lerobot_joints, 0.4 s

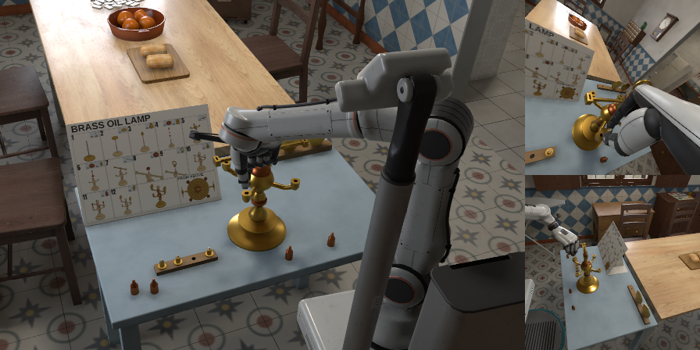R joints -48 -5 118 -65 76 75, 468 244 1026, 4 -3 -100, 87 -49 5, 0, tips 21 50 176, 23 78 178, 9 63 90, -15 60 80, -31 59 72. Torso joints 462. Camera -686 578 1975, 75 -24 -62, -27 -96 5
{"j1.pos": -47.7, "j2.pos": -4.7, "j3.pos": 118.2, "j4.pos": -65.5, "j5.pos": 75.9, "j6.pos": 75.0, "grip.pos": 0, "thumb_x.pos": 21.1, "thumb_y.pos": 50.0, "thumb_z.pos": 176.2, "index_x.pos": 22.9, "index_y.pos": 78.2, "index_z.pos": 178.2, "middle_x.pos": 9.3, "middle_y.pos": 63.4, "middle_z.pos": 89.5, "ring_x.pos": -14.5, "ring_y.pos": 59.9, "ring_z.pos": 79.7, "little_x.pos": -31.2, "little_y.pos": 59.2, "little_z.pos": 72.0, "t1.pos": 462.1}

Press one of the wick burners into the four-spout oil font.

{"j1.pos": -47.2, "j2.pos": -4.3, "j3.pos": 118.9, "j4.pos": -65.4, "j5.pos": 74.5, "j6.pos": 76.0, "grip.pos": 0, "thumb_x.pos": 23.2, "thumb_y.pos": 66.7, "thumb_z.pos": 170.6, "index_x.pos": 25.7, "index_y.pos": 61.2, "index_z.pos": 171.6, "middle_x.pos": 9.2, "middle_y.pos": 62.7, "middle_z.pos": 90.0, "ring_x.pos": -14.7, "ring_y.pos": 59.5, "ring_z.pos": 79.8, "little_x.pos": -30.5, "little_y.pos": 58.8, "little_z.pos": 72.3, "t1.pos": 462.1}
